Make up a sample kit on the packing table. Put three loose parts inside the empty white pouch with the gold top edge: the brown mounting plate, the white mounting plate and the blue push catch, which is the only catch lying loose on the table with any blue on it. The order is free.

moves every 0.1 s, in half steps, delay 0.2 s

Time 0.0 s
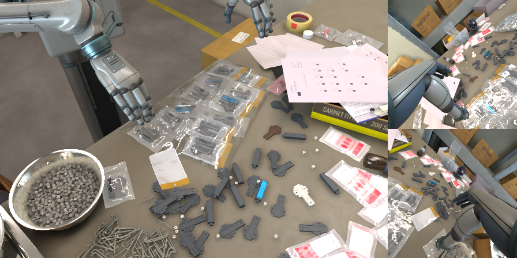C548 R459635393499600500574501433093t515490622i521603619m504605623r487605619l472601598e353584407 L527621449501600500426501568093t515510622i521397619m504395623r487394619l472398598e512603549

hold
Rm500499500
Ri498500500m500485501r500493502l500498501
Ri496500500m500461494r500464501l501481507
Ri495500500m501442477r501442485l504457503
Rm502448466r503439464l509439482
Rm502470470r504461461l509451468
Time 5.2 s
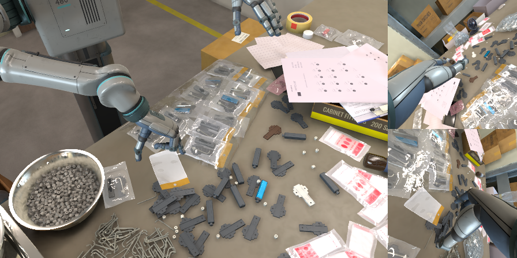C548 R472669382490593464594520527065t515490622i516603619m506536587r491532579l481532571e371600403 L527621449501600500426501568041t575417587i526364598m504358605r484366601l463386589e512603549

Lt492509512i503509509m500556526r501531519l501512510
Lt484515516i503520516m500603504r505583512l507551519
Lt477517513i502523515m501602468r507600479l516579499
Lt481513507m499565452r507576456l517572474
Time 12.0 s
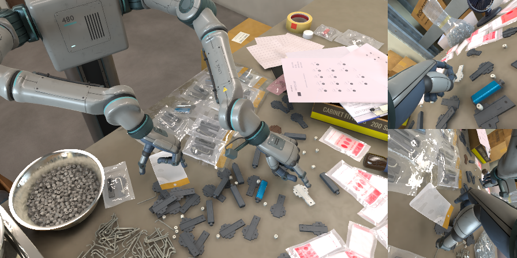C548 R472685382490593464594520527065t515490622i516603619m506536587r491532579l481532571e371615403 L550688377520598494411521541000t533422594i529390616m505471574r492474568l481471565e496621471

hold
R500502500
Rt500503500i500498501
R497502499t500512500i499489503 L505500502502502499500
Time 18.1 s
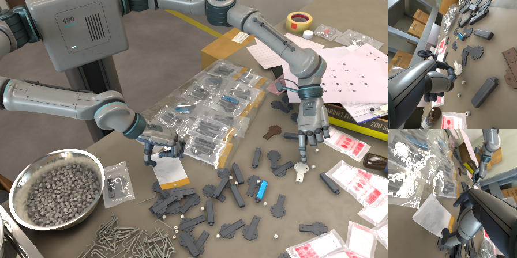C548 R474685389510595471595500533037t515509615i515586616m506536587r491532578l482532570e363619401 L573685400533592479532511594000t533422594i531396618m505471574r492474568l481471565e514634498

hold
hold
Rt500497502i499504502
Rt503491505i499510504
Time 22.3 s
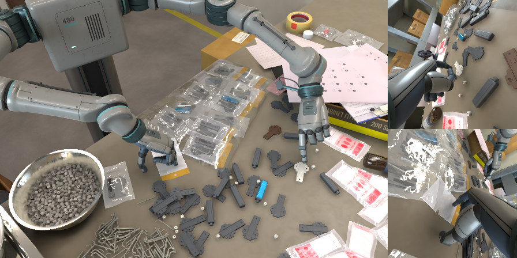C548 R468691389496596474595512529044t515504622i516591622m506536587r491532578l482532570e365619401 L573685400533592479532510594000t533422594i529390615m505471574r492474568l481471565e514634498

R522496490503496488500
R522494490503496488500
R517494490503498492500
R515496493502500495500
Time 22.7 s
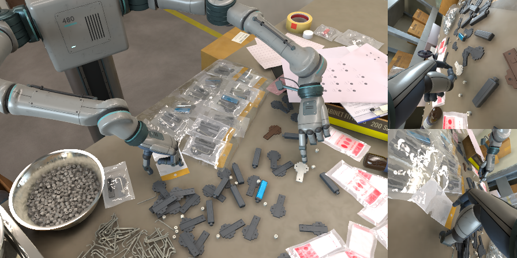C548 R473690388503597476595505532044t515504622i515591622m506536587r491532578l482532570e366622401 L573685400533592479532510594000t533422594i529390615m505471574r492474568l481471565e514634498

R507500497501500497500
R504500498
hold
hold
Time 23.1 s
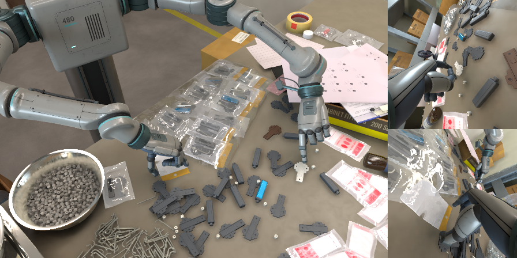C548 R476689386508597477595500533044t515504622i515591622m506536587r491532578l482532570e367624401 L573685400533592479532510594000t533422594i529390615m505471574r492474568l481471565e514634498

Rt500505500i500494501
R500500500500498500500t500511500i500488501
Ri500488501
R502502499500498500500t500508500i500488500
R504504498500496500500i500490500
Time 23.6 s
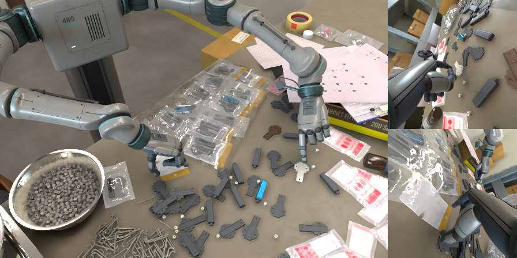C548 R476689386508597477594500533037t515508622i515585623m506536587r491532578l482532570e367625401 L573685400533592479532510594000t533422594i529390615m505471574r492474568l481471565e514634498

R504506498t500503500i500496500
R505506498500498500500t500505500i500497500
R505506498500496500500t500507500
R505506498t501506498i501488498m500500499r500499499l501500499
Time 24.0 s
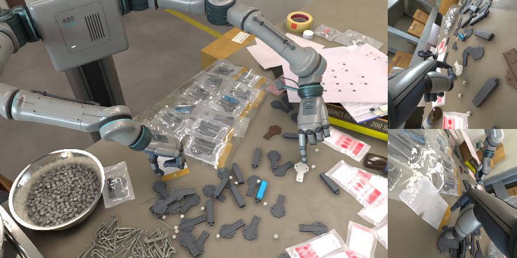C548 R476690386508597478594500535022t515517622i516573623m506536587r491532578l482532570e368626401 L573685400533592479532510594000t533422594i529390615m505471574r492474568l481471565e514634498

R505508496500498500500t500503500i500499500m500501500r500499500l500501500
R505506496500498500500t500509498i500491499m500500499r500499499l501500499
R504506498500496500500t501519495i502483496m500498496r500499496l501500497
R504504498t500503500i500499500m500499500r500501500l501500501
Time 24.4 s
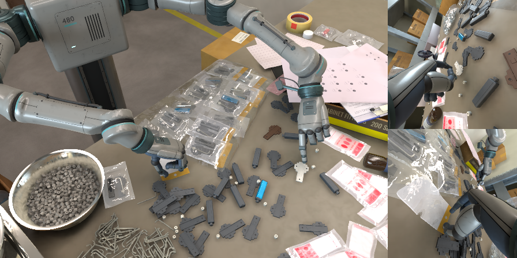C548 R478691385509597478593500537012t516523621i516566622m506536586r491531578l482532570e369627401 L573685400533592479532510594000t533422594i529390615m505471574r492474568l481471565e514634498

R504504498t499493502i499510501m500501502r500501501
hold
Ri499508501m500501501
Rt500498500
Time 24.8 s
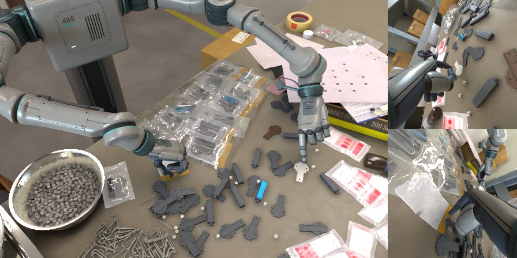C548 R479692385509597478592500539004t516530621i516563622m506535586r492531577l482532570e370628401 L573685400533592479532510594000t533422594i529390615m505471574r492474568l481471565e514634498

hold
hold
R500502500
R500504500
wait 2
R500504500497502503500
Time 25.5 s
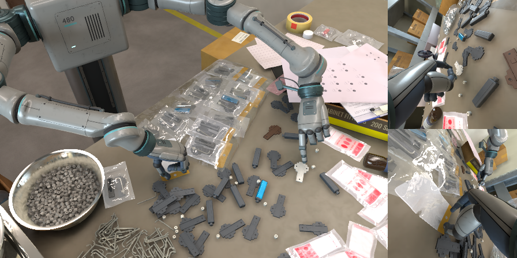C548 R479693385509597478592500539014t515524622i515571623m506536587r492532578l482532570e370629401 L573685400533592479532510594000t533422594i529390615m505471574r492474568l481471565e514634498

R502504499496502506500
R502504499498502505500
Rt501499501
hold
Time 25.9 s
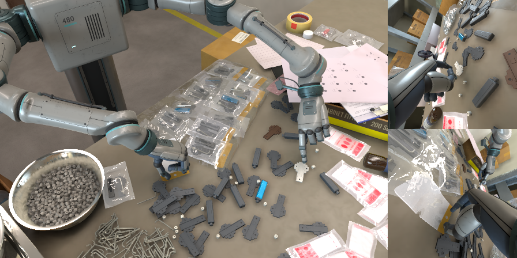C548 R479693385506597476593503538014t515525622i515571623m506536587r492532578l482532570e372627401 L573685400533592479532510594000t533422594i529390615m505471574r492474568l481471565e514634498

hold
R500504500t500503499i500495499
R500504500499500503500t501508498i501490499m500499498r500499497l500500499
Rt501512497i502486498m500498496r500499496l501499496
Rt501511497i502487498m500498496r500499496l502499496
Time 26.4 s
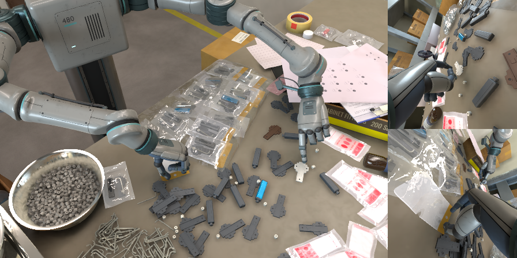C548 R479693385505597476593504537012t515525622i515569623m506536587r492532578l482532570e372627402 L573685400533592479532510594000t533422594i529390615m505471574r492474568l481471565e514634498

Rt500508498i501490498m500498496r500499496l502500496
Rt499493502i498510501m500502503r500501503l500501502
R500502500t499491503i498514502r499501503
Ri498516502m500502504l500500502
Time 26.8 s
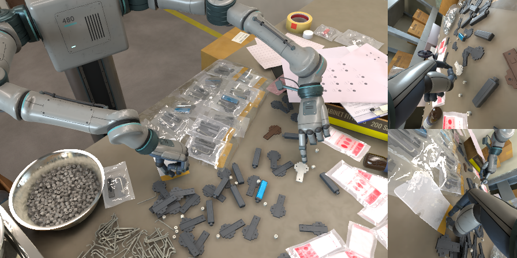C548 R479693385505597476593505537000t516538619i517556621m506534582r492530574l483531566e373627402 L573685400533592479532510594000t533422594i529390615m505471574r492474568l481471565e514634498

Ri498512501r500500501l500501502
R502502499l500501502
Ri499506500
hold
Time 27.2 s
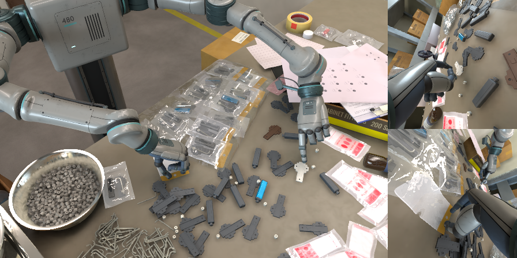C548 R478693385505597476593505537009t515528622i515569623m506536586r491531578l482532569e372627402 L573685400533592479532510594000t533422594i529390615m505471574r492474568l481471565e514634498

Ri500502500l500500501
Ri500501500
Ri500499500
R500502500503500501500t501501500i501497500
R501502497510500502500t501506498i502491499m500499499r500499498l501500499
R501502497515500504500t501511497i502485498m500498496r500499496l501499496
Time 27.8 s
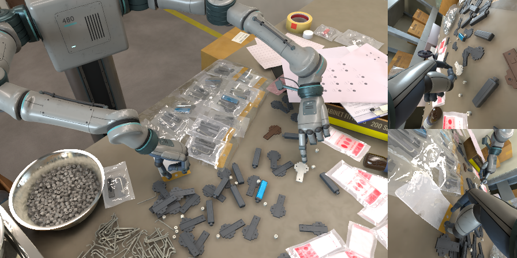C548 R479693385505597476593505537011t515528622i514572623m506536587r492531578l482532570e372627402 L573685400533592479532510594000t533422594i529390615m505471574r492474568l481471565e514634498

R501502497519498507500i502488498l502499496
R501502497517498508500t499495501i499502500m500501502r500500501l500500502
R501502497513498505500i498508501l500501502
R499502498508500503500i498510501
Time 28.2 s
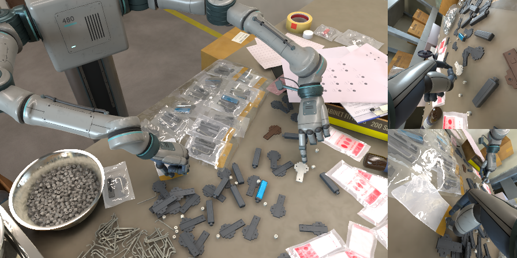C548 R479693385501599487592504538000t516537619i516559621m506535583r492531575l483531567e375629402 L573685400533592479532510594000t533422594i529390615m505471574r492474568l481471565e514634498

R500502500t500496501i499508501l500501502
hold
R502502499500500500500i499505501
hold
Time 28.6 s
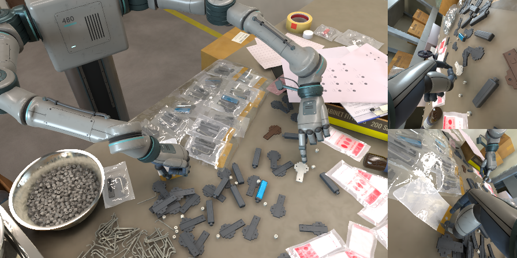C548 R478693384500600492592503539008t515528621i515567623m506536587r492531578l482532570e377630403 L573685400533592479532510594000t533422594i529390615m505471574r492474568l481471565e514634498

R500504500
Rt500501501i500499500
Rt500504500i501493499
R500504500499500503500t501502500i501494499
Rt501507498i501491499m500499498r500500498l500500499
R502506499t502513496i502487498m500498496r500499496l501499496
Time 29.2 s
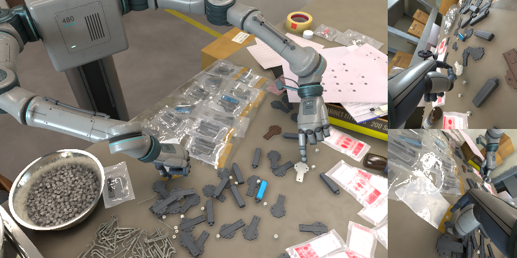C548 R479693384500600492592503539009t515528622i515569623m506536587r492531579l482533570e377630403 L573685400533592479532510594000t533422594i529390615m505471574r492474568l481471565e514634498

Rt502516494i503483496m500498496
Rt502515495i503484495m500498496r500499496l502499496
Rt499493504i499509502m500501503r500501502l500500504
Rm500501503l499500504
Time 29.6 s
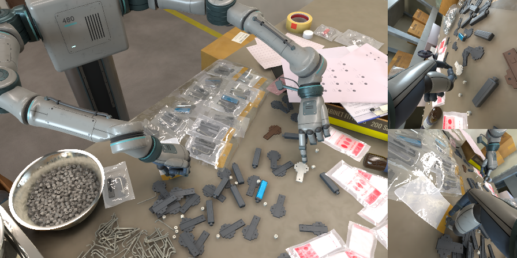C548 R479693384499600492592504539000t516540619i517555621m506535584r492530576l483532567e378630403 L573685400533592479532510594000t533422594i529390615m505471574r492474568l481471565e514634498

Rt499492503l499501505
Rt499493502i498507501m500501502l500501502
R500502500t499493501l500501501
Rt499493501
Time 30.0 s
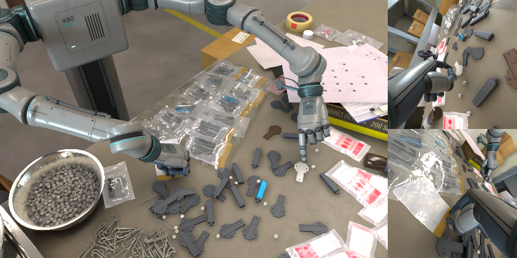C548 R479693384499600492592504539000t516537621i516561622m506535586r492531578l482531570e378630403 L573685400533592479532510594000t533422594i529390615m505471574r492474568l481471565e514634498

Rt499494501
hold
R501502497t500497501
Rt500498501
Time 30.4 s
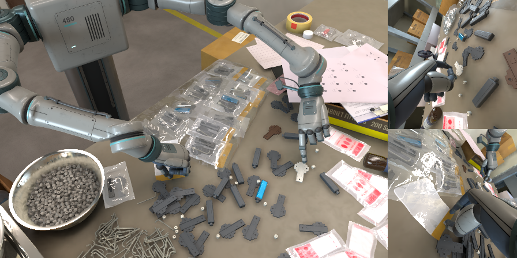C548 R479693385499600492592504539004t515531622i515564622m506536587r492531578l482532570e378630403 L573685400533592479532510594000t533422594i529390615m505471574r492474568l481471565e514634498

R500498500t501506499i501494499m500500499r500500499l501500500
R500494500t501513496i502487497m500498496r500499496l501499497
R500494500t502518493i503482495l502499496
R500496500t500497501i500503501m500501501r500500501l500501501
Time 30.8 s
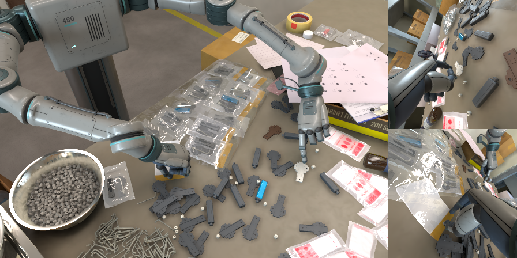C548 R479693384498600492592505539004t515531622i515564622m506536587r492531578l482532570e378630403 L573685400533592479532510594000t533422594i529390615m505471574r492474568l481471565e514634498

Rl500501502
hold
Rt499495501i499504501l500500502
R497500499500504500500t500491500i499509501
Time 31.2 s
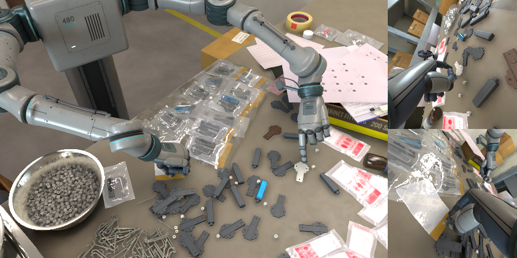C548 R479692384498600492592505539000t516536621i517559622m506536586r492531577l482532569e378630403 L573685400533592479532510594000t533422594i529390615m505471574r492474568l481471565e514634498

R496500500500508500500
R493500499502514499500
R492500497502518499500t500497500
R489500496500518500500
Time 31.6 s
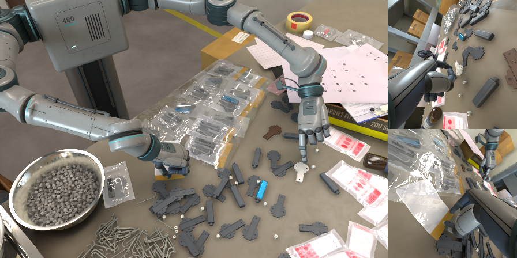C548 R478692384498600492593505536010t515527622i515568623m506537587r492531579l482532571e377629403 L573685400533592479532510594000t533422594i529390615m505471574r492474568l481471565e514634498

R489500496500518500500
R492498497500516500500
R493500499500510500500
R495502498499506498500
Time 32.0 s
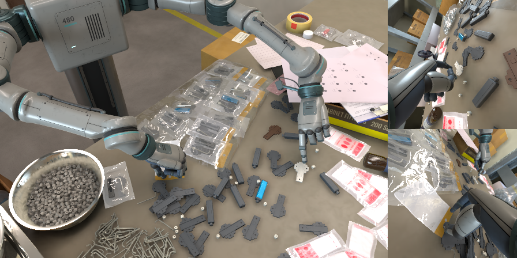C548 R476692383497600493597504523014t515525622i515570623m506537587r492531579l482532571e373626402 L573685400533592479532510594000t533422594i529390615m505471574r492474568l481471565e514634498

R497508499
R500510500
R502510499
R500508500
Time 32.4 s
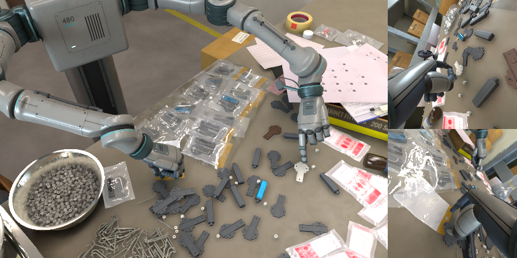C548 R475692383498600492598504517014t515525622i515570623m506537587r492531579l482532571e371624402 L573685400533592479532510594000t533422594i529390615m505471574r492474568l481471565e514634498

R500508500
hold
Ri500501500
Rt500502501i500498500
Rt500505500i500493499
hold
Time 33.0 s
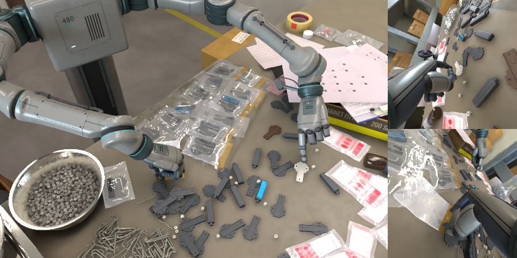C548 R475693383498600492598503517014t515524622i515570623m506537587r492531579l482532571e372624402 L573685400533592479532510594000t533422594i529390615m505471574r492474568l481471565e514634498

Rt500505500
Rt500505500i500499500
Rt500505500
Rt500505500i499505501
Rt500506500
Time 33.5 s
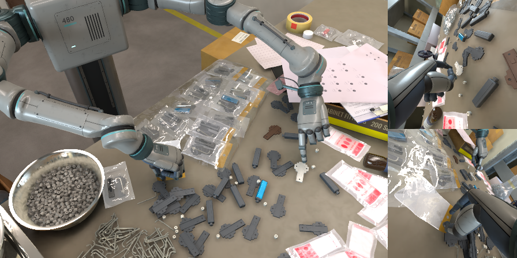C548 R475693383497600492598504517008t515527622i516563622m506537587r492531579l482532571e372624402 L572685400533592479532510594000t533422594i529390615m505471574r492474568l481471565e514634498

hold
Rt501506500
Rt501506500
Rt501506500
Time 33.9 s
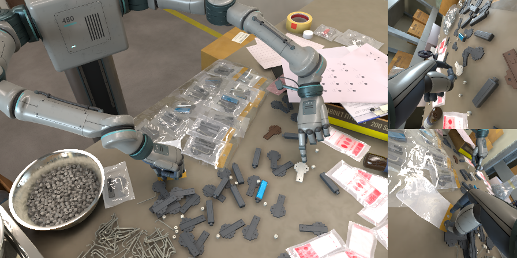C548 R475693383498600492598504517006t514531622i515568623m506537587r492531579l482532571e372624402 L572685400533592479532510594000t533422594i529390615m505471574r492474568l481471565e514634498

Rt501506499
Rt501506499
Rt501506499
hold
Rt501504500
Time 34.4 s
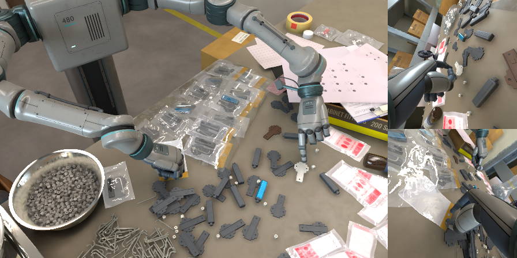C548 R475693383498600492598504517002t514536622i515568623m506537587r492531579l482532571e372624402 L572685400533592479532510594000t533422594i529390615m505471574r492474568l481471565e514634498

Rt501504500
hold
Rt501505500
hold
Rt501506499
Rt501507499
hold
Rt501507499
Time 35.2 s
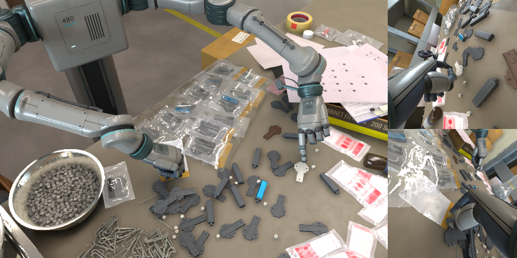C548 R475692383498600492598504517000t514539624i515568623m506538587r492531579l482532571e372624402 L572685400533592479532510594000t533422594i529390615m505471574r492474568l481471565e514634498

Rt501508498
hold
Rt501511495i501491499m500498498r500500499l500500499
Rt503519491i503482496m500498496r500499496l501500497
Rt504526486i504475493m500498496l502499496
Rt503524488i504480493m500498496r500499496l502499496
Ri503484494m500498496r500499496l502499496
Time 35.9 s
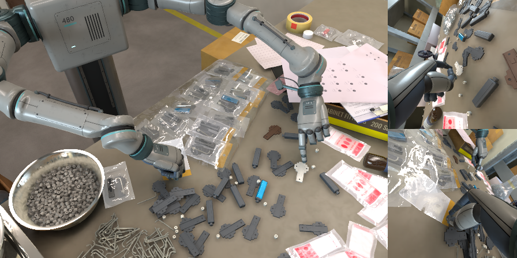C548 R475693383498600492598504517000t516546621i517557621m506538586r492531577l482532569e372624402 L573685400533592479532510594000t533422594i529390615m505471574r492474568l481471565e514634498

Rt502522489i502483493m500498496r500499496l501499496
Rt499500502i497499500m500498503r499501504l499502505
hold
R500508500501500502500t499501501i500499500
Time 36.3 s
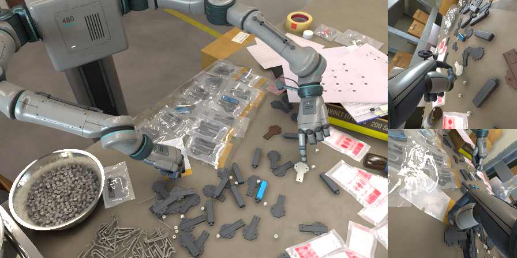C548 R475693383498600492598503517000t516547621i517556621m506538584r492530573l484530564e372625402 L573685400533592479532510594000t533422594i529390615m505471574r492474568l481471565e514634498

Ri501496499
Ri501495499
R498510501499500503500l500500501
R498510501500500504500i500497499
R500510500501498506500i500495499
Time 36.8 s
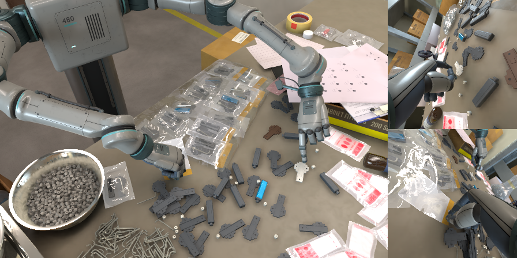C548 R475693383498600492599504517000t516546622i517558621m506538586r491531579l482533570e372624402 L573685400533592479532510594000t533422594i529390615m505471574r492474568l481471565e514634498

R500510500499498507500
R500510500499500507500t499500500
R498510501499500507500t499500499
R498510501500500509500
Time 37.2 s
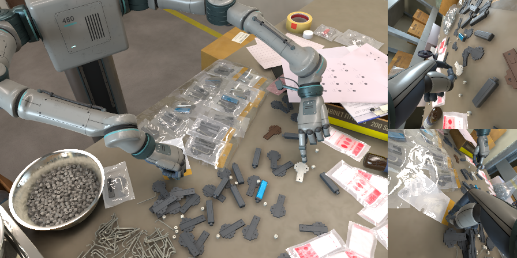C548 R475693383494600492598507517000t516545623i517557621m506537587r491531579l482532570e374624402 L573685400533592479532510594000t533422594i529390615m505471574r492474568l481471565e514634498

R498510501500500509500t499500500i501496499
R500508500499500507500t499504498i501496499m500499500r500500499
Rt500513494i502487495m501498497r500499496l501499498
R497508499499500503500t502521489i504479491m501498496l502499496
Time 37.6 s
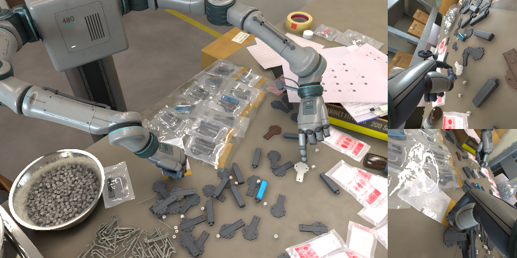C548 R475693383489599491598512517000t516544622i517556621m506537586r491531579l482532570e377623403 L573685400533592479532510594000t533422594i529390615m505471574r492474568l481471565e514634498

Rt502523488i504477490m501498496r501499496
Ri504478490m500498496r500499496l502500496
Rm500498496r500499496l501499496
R500502500t502523488i504478490m500498496r500499496l501499496
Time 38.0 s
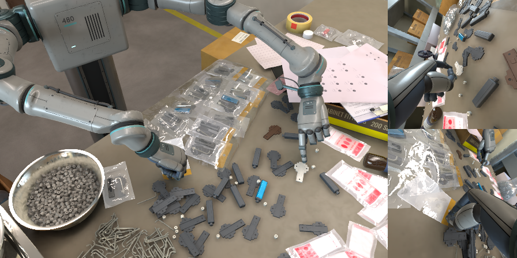C548 R475693383487599491598514516000t517545621i517554620m506537584r492530575l483531566e377622404 L573685400533592479532510594000t533422594i529390615m505471574r492474568l481471565e514634498

R500494500m501498496r500499496l501499496
R504488500503500492500m501498496r500499496l501500496e487508495
R512488503504498480500t502524488r500499496
R510494502502498481500m500499496r500499496l500500498
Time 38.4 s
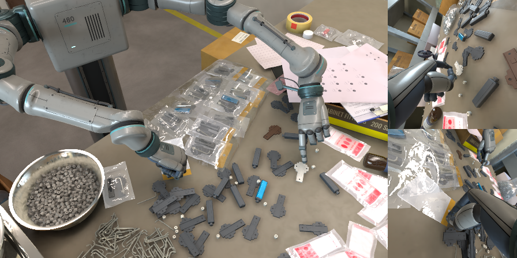C548 R476692383488599491598514517000t517544622i517553620m506536583r492529571l484530561e378622404 L573685400533592479532510594000t533422594i529390615m505471574r492474568l481471565e514634498

Rr500500496l500500498
R502498499501500497500t501518491i503484493m500499496r500500496l500500498
Rt499508496i501493497m501499496r500500496l500500497
R500500500t499498499i501502500m501499496r500500496l500501499
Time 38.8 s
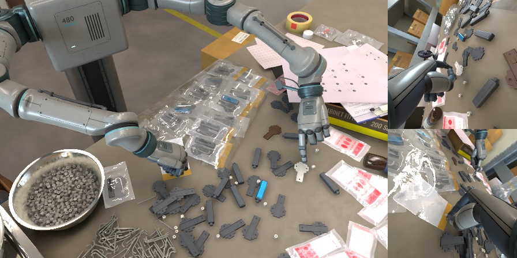C548 R477691384498600493598504518000t516544622i517553620m506536581r492528567l484530557e374624402 L573685400533592479532510594000t533422594i529390615m505471574r492474568l481471565e514634498

Rt498490500i501505501
Rt498489500
Rt498490500i502505501
Ri502505501
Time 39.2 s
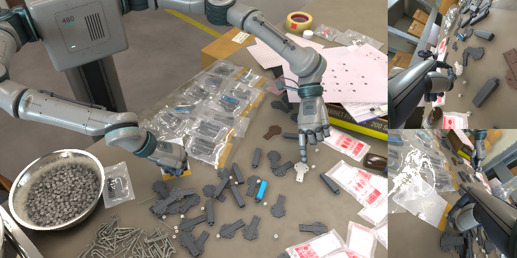C548 R478691384498600493598503517000t515539622i518557621m507535578r492528564l483531555e374625402 L573685400533592479532510594000t533422594i529390615m505471574r492474568l481471565e514634498

Rt499498500i502505501
Ri501506501
Ri501506501
Ri500506500
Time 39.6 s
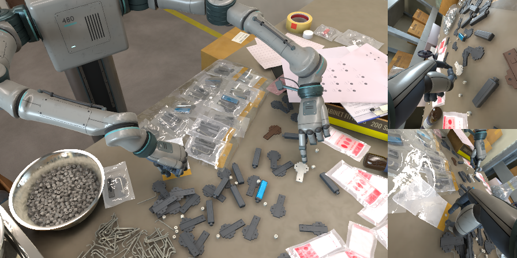C548 R478691384498600493598503517002t514531622i520563622m507535577r492528564l483531555e374625402 L573685400533592479532510594000t533422594i529390615m505471574r492474568l481471565e514634498

Ri500506500
Ri500506500
Ri500509500
Ri500509500
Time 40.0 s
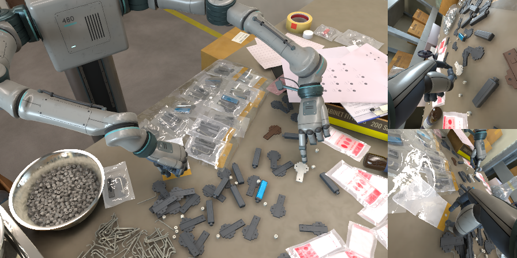C548 R478691384498600493598503517006t513532622i520570623m507535577r492528564l483531555e374624402 L573685400533592479532510594000t533422594i529390615m505471574r492474568l481471565e514634498

Rt500501500i500503500
Ri500504500
hold
hold
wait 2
